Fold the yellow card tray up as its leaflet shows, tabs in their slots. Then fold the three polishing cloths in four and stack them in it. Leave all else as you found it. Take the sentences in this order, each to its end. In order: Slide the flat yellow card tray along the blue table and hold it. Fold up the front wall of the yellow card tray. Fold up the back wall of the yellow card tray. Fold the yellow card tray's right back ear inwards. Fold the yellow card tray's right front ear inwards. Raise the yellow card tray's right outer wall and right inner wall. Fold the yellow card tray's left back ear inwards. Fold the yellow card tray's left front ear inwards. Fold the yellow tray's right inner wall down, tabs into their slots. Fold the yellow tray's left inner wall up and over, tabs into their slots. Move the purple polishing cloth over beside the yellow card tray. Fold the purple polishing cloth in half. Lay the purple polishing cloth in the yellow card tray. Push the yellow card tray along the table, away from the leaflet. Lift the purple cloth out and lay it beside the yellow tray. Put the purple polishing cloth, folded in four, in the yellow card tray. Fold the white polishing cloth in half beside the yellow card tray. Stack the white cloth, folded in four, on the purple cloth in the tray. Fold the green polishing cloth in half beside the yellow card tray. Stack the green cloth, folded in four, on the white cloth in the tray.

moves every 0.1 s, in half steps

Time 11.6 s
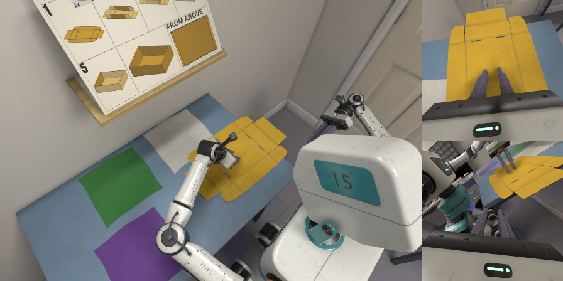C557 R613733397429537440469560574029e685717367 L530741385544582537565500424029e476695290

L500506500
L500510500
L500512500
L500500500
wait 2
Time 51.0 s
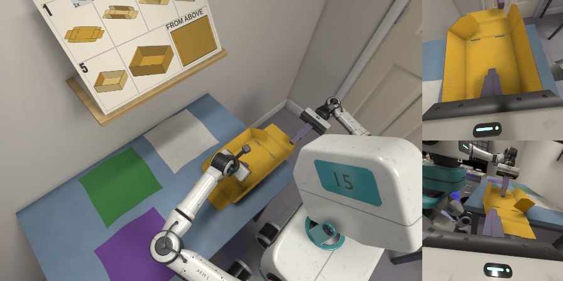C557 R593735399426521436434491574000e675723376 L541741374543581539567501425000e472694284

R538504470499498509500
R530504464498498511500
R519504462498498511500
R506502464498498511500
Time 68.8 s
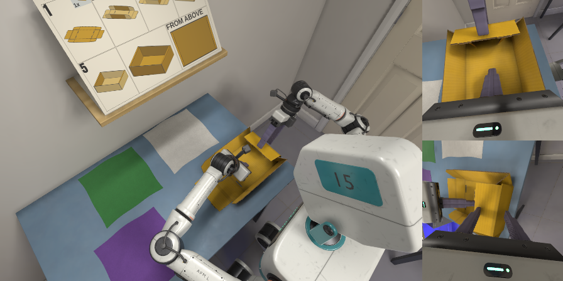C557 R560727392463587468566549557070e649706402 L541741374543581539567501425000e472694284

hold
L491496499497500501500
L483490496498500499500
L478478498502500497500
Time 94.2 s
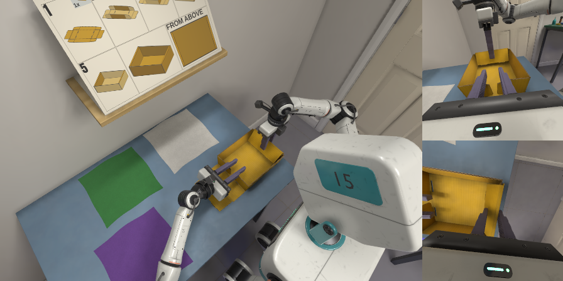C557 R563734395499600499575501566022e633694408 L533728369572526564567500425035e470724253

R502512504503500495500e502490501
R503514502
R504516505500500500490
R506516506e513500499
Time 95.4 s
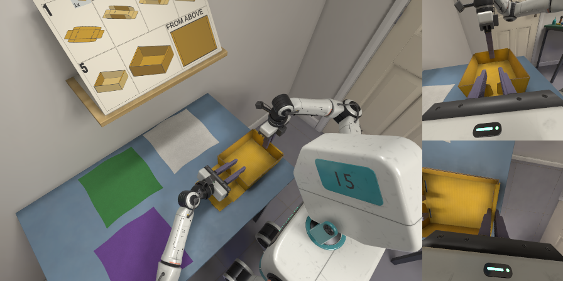C557 R564736397500600501575500566009e635692408 L533728369572526564567500425035e470724253

hold
hold
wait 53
R502514501
R502516501
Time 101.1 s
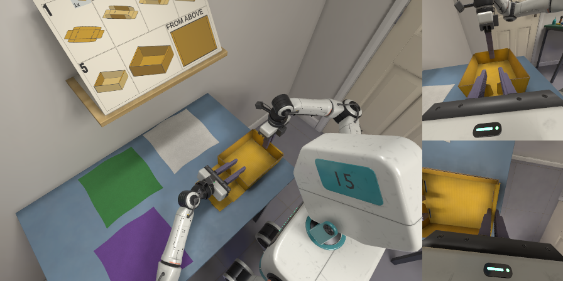C557 R564736397500600501575500566009e635692408 L533728369572526564567500425035e470724253

R502516501
R502518501499500497495
R502518501499500497495
R502518501500500500495
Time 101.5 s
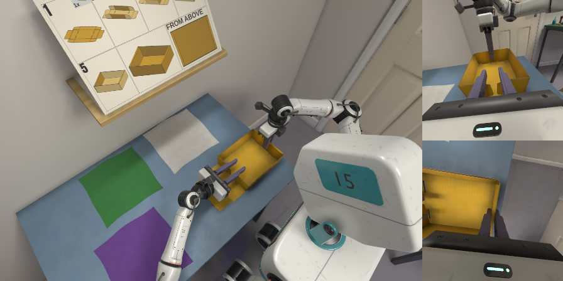C557 R564736397500600501575500566009e635692408 L533728369572526564567500425035e470724253

R502518501
R502518501
R502520501 L502506501
hold
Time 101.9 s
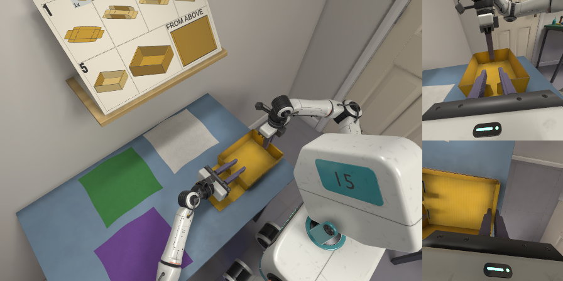C557 R564737397500600501575500566008e635692408 L533728369572526564567500425035e470724253

R503520499
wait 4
R503520499498498499507
hold
hold
hold
R502516501
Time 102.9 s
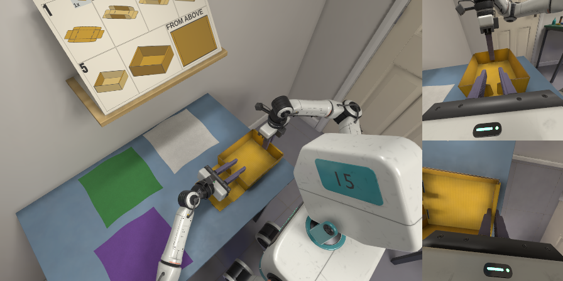C557 R564738397499600501575500566009e635692408 L533728369572526564566500425035e470724253

R502514501499500497507
hold
hold
hold
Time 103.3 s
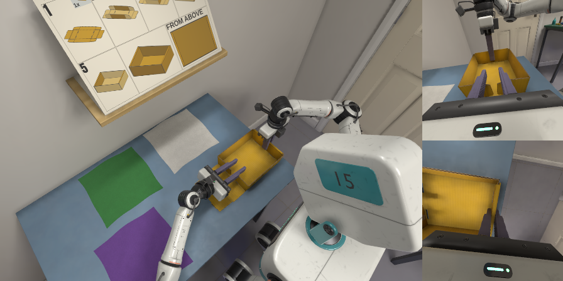C557 R564738397500600500575500566009e635693408 L533728369572526564566500425036e470724253

L502496501499500502504
L503488502499500502514
L506478506
L508474510500500500529
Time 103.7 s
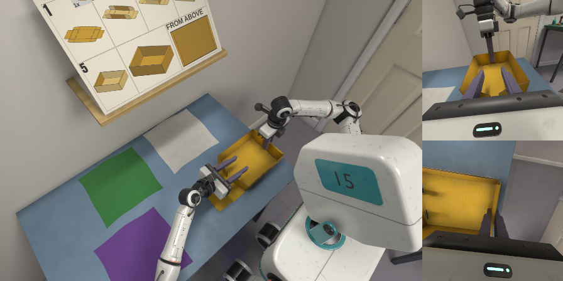C557 R564738397500600500575500566009e635693408 L534725370572527564566500425060e469723254

L514476516499500502500
L520482520499500502503
L525486523
L528490527499500502504
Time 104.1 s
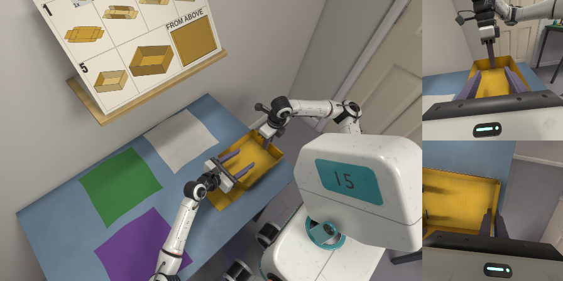C557 R564738397500600500575500566009e635693408 L539721374572528564566501425073e469720260

L529494528
L529498528500500500504
L529500528500500500500
L531498529499500502503
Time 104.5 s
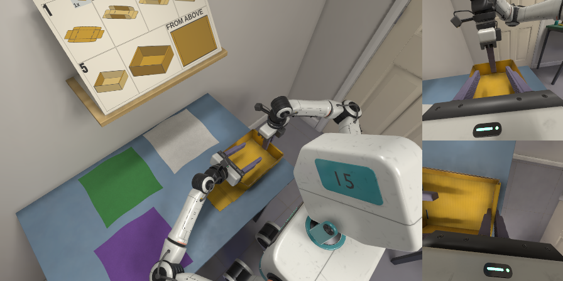C557 R564738397500600500575500566009e635693408 L546720380572529563566501425080e471718268

L531498529
L531498527
L529498528
L531502529
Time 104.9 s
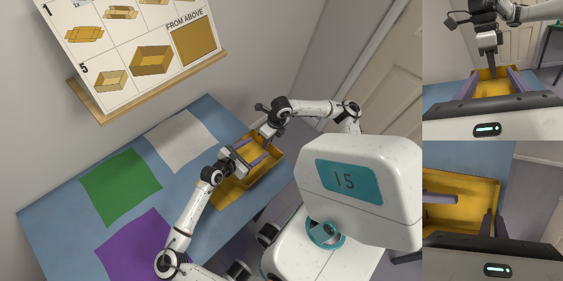C557 R564738397500600500575500566009e635693408 L553720386572530563566501425080e473716276

L531504529
L529502528
L529502528
L531504527
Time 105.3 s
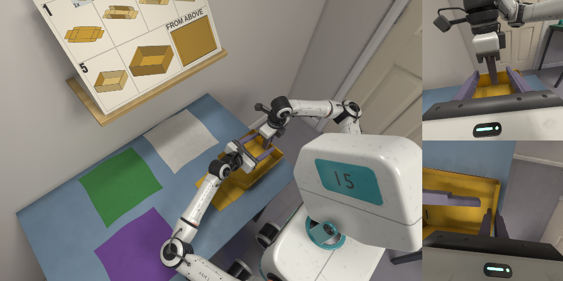C557 R564738397500600500575500566009e635693408 L560720392572530563566501425080e477715284

L527506524
L522506521
L519506519
L515506514
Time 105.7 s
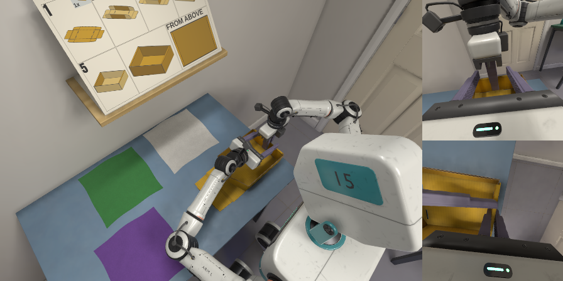C557 R564738397500600500575500566009e635693408 L565721397572530563566501425080e481715289

L509504508
hold
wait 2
L499502502
L497504501498498499500
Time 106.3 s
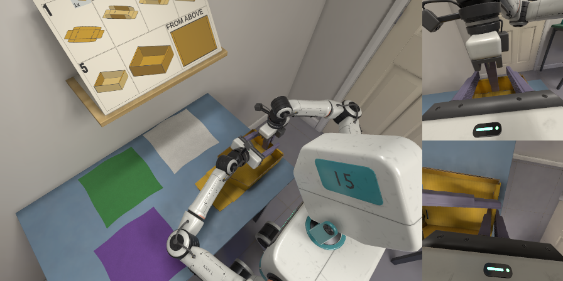C557 R564738397500600500575500566009e635693408 L565722397572530563566501425080e481715290

L497506501
L497506501
L499508502
L499508502
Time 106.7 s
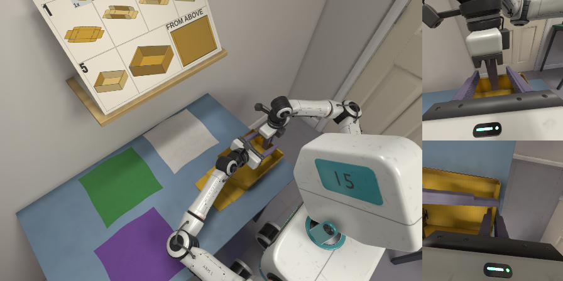C557 R564738397500600500575500566009e635693408 L565723397571530564567500425080e481716289

L500506500
L500506500
L499508502
L499508502
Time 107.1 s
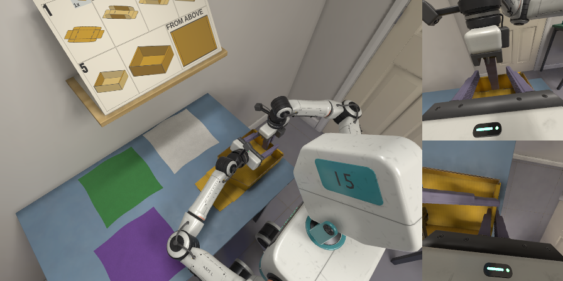C557 R564738397500600500575500566009e635693408 L565724397571529564567500425080e482717289

L499510502
L499512502
L499514502
L499518502
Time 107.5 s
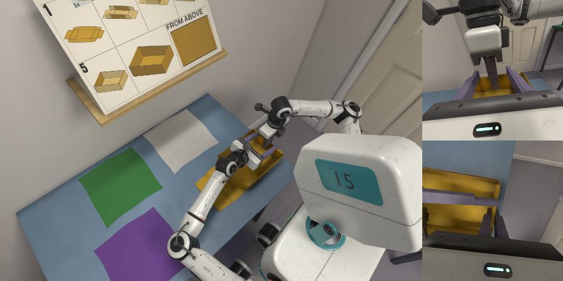C557 R564738397500600500575500566009e635693408 L565724397571528564567500425080e482717289

L499520502
L499522502
L499524502
hold
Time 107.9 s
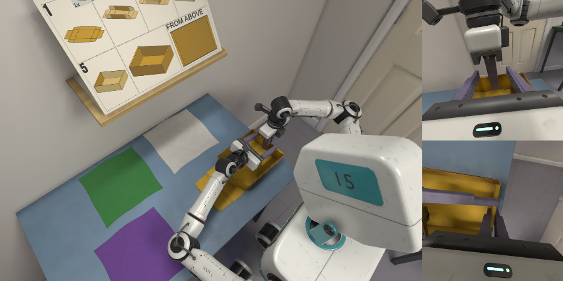C557 R564738397500600500575500566009e635693408 L565724397572527564567500425080e482718289

hold
hold
hold
hold
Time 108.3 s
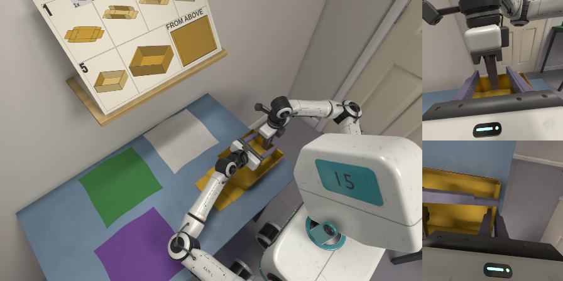C557 R564738397500600500575500566009e635693408 L565724397572527564567500425080e482718288

L499524502
L499526502
L499528502
L499530502
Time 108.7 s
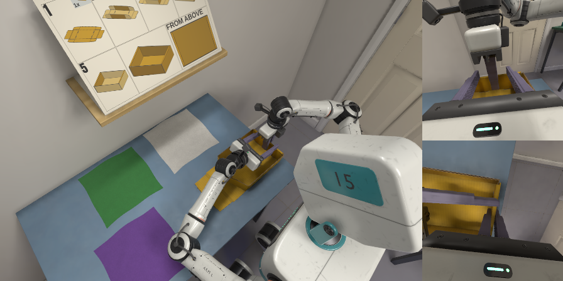C557 R564738397500600500575500566009e635693408 L565724397572527564567500425080e482719288

L497532501
hold
L497534501
L497536501
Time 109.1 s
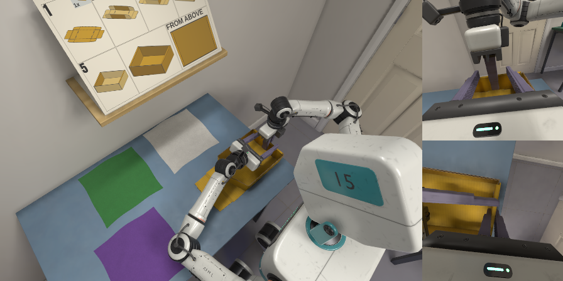C557 R564739397500600500575499566009e635693408 L565724397572526564567500425080e482719288

L497538501
L497540501
hold
hold
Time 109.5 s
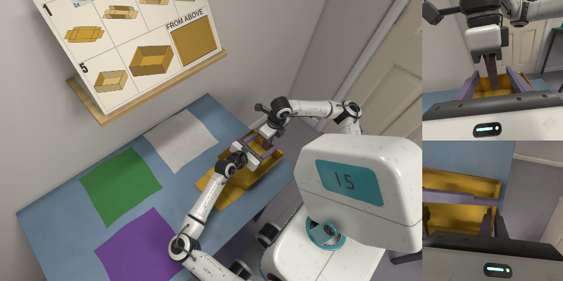C557 R564739397500600501575499566009e635693408 L565724397572525565567500425080e482720288

R502506501500500500504 L497526501
L497512501
L497496501
L497484498
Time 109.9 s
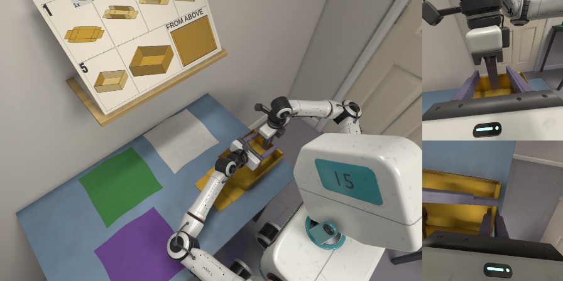C557 R564739397500600500575500566009e635693408 L564723397571529564567500425080e482717289

L488480490
L477488481
L468494472
L462494466500500500494
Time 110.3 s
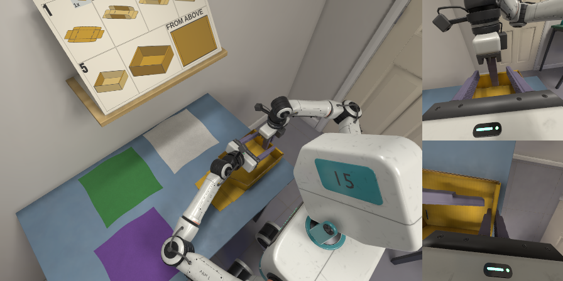C557 R564739397500600500575500566009e635693408 L559720392571530564567500426080e478715285

L456496460501502503500
L453496458505504508493
L451496457509506513493
L450496456511508516500
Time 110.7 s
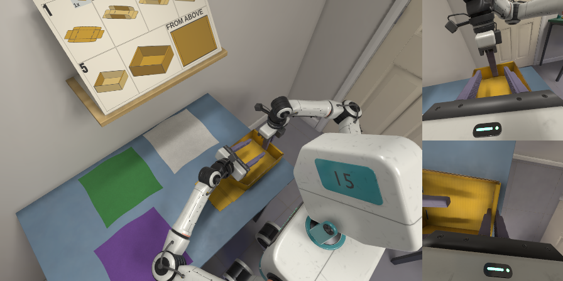C557 R564739397500600500575500566009e636693408 L548719382571532563564508424066e472716274

L452500456513508517493
L455502459513508520500
L458502461513510520493
L460500465515512521500
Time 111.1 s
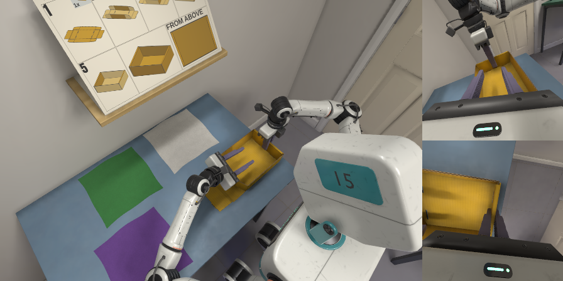C557 R564739397500600500575500566009e636693408 L538719373570536562557526422052e468715264

L464502467515512521493
L465504469515512521500
L464504470516512520493
L464504470516512520500
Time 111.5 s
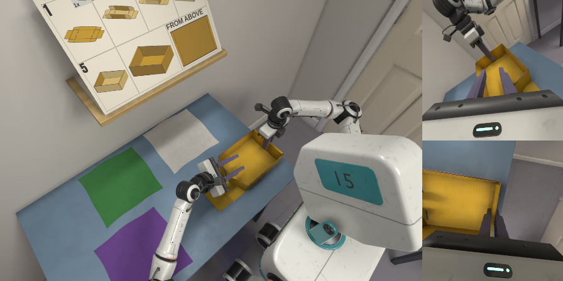C557 R564739397500600500575500566009e636693408 L530720366569539561544544422038e466715256

L464502470515512521493
L464502470515512521500
L467504470515512521493
L467504470515512521500
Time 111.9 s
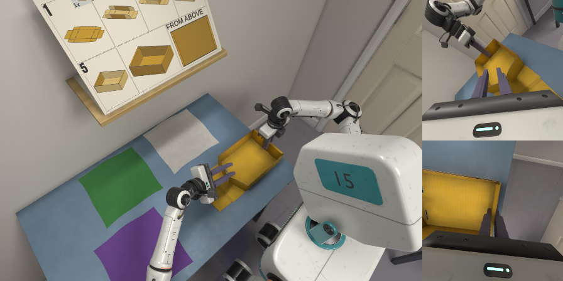C557 R564739397500600500575500566009e636693408 L523720359568543560529559425024e465715250

L466506471516512520493
L466506471516512520500
L468508472516514520493
L469510473515514521500
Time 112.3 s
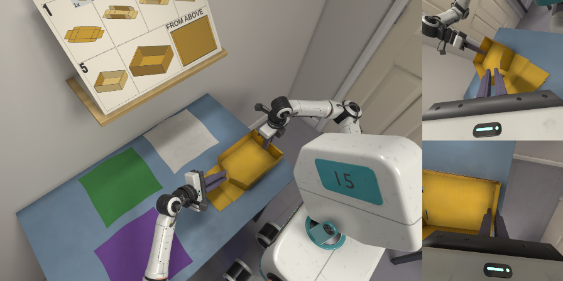C557 R564739397500600500575500566009e635693408 L515721353567546559511572431010e465715243

L469510473515514521497
L468508472514514519500e497492472
L468510472514514519497
L468510472515514521500
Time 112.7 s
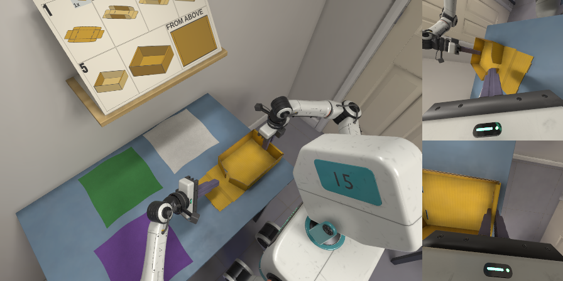C557 R564739397500600500575500566009e635693408 L508723347565549557493580440000e465714237

L468512472515514521500
L468514472514514519500
L468520472514514519500
L469524471516514520500
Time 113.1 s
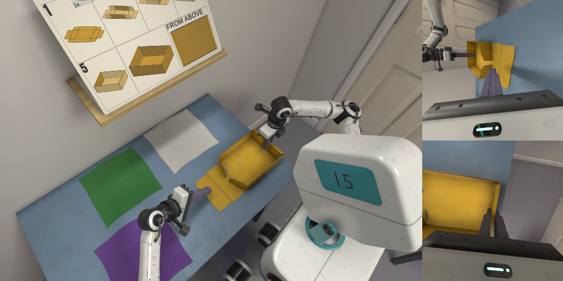C557 R564739397500600500575500566009e635693408 L501727340564552557474584452000e466714232

R502506501499500502500 L469530473516514520500
R502506501496500502500 L473534476514514519500
R502504501494500506500 L480534483510512514500
R503504502493500507500 L488534490505508508500
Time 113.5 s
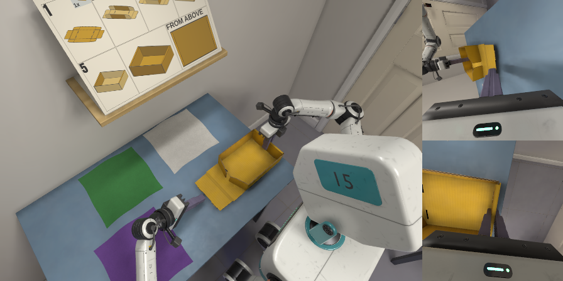C557 R565739397496600497575505566009e638693408 L496734335563554556461584463000e467716226

R503504502492500509500 L493534496
R503504502492500509500 L500530500
R502504501492500509500 L502518501
R502504501493500507500
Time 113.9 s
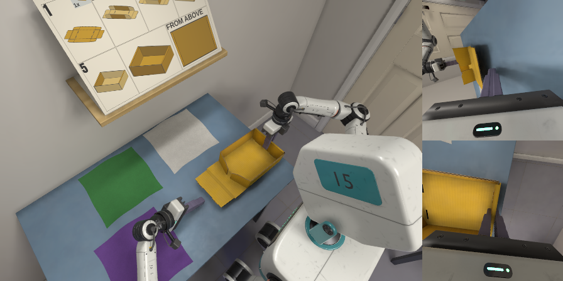C557 R565739397489599491574514566009e643694406 L496739335563554555460584463000e468718226

L499502502
R502504501499500502500
hold
hold
